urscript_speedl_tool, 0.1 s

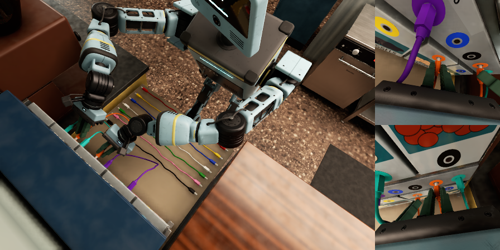R -343 710 311, -44 71 -55, -78 0 62, 14. L -278 778 259, -76 57 -32, -64 -57 51, 14. Base. Camera 899, 6 89 45, 100 -7 0

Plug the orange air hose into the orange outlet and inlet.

speedl(in_tool([0.032, 0.007, 0.046, 0.01, 0.07, 0.00]), a=5) # right
rq_move(255) # right
speedl(in_tool([0.041, -0.020, 0.048, 0.05, 0.07, 0.00]), a=5) # left
rq_move(255) # left
set_base([-0.004, 0.001, -0.01])
